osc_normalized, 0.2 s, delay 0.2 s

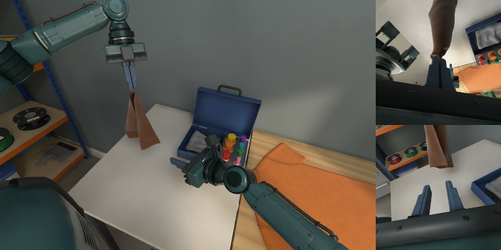R 420 -97 163, 31 87 -37, 94 -34 0, 28. L 502 94 325, -24 -25 -94, 73 -68 -1, 2. Base. Camera 78 -235 605, 73 24 -64, 35 -93 5

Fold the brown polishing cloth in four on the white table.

[0.084, 0.061, -0.012, 0.048, -0.014, 0.155, 0.48, 0.000, 0.000, 0.000, 0.000, 0.000, 0.000, 0.92, 0.000, 0.000, 0.000]
